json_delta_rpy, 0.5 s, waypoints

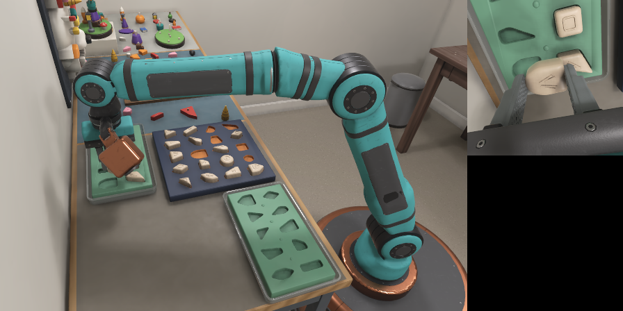R 872 -217 87, 0 0 -100, -100 -2 0, 43. Base. Camera 824 493 673, -27 -72 -64, -95 31 6

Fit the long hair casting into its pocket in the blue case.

{"arm": {"position": {"x": -201.2, "y": -54.2, "z": -1.3}, "rotation": {"roll": 0.1, "pitch": -0.2, "yaw": 0.0}, "grip": 0.31}, "base": {"forward": 0.1, "left": 0.0, "turn_left": 0.0}}
